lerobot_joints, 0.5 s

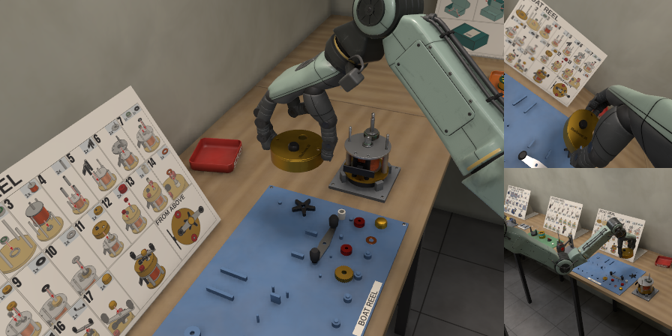R joints -4 38 85 17 -90 -24, 758 126 181, 0 0 -100, 83 55 0, 83, tips 20 6 149, 31 108 150, 8 108 150, -13 51 67. Torso joints 623. Base. Camera 185 474 635, 73 -33 -60, -47 -88 -8
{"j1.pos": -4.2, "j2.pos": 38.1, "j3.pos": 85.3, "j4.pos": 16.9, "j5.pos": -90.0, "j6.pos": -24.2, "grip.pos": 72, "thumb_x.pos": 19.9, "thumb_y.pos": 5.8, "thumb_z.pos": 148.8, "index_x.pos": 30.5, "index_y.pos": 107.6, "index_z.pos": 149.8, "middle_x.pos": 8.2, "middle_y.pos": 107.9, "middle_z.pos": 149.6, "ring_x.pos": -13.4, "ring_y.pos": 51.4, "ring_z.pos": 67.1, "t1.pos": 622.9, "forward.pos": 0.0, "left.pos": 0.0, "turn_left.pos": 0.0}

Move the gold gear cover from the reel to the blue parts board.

{"j1.pos": -13.8, "j2.pos": 34.8, "j3.pos": 85.0, "j4.pos": 11.7, "j5.pos": -84.5, "j6.pos": -17.1, "grip.pos": 59, "thumb_x.pos": 20.6, "thumb_y.pos": 21.8, "thumb_z.pos": 148.5, "index_x.pos": 29.7, "index_y.pos": 99.8, "index_z.pos": 150.0, "middle_x.pos": 8.3, "middle_y.pos": 100.9, "middle_z.pos": 149.0, "ring_x.pos": -13.3, "ring_y.pos": 50.6, "ring_z.pos": 67.7, "t1.pos": 622.8, "forward.pos": 0.0, "left.pos": 0.0, "turn_left.pos": 0.0}
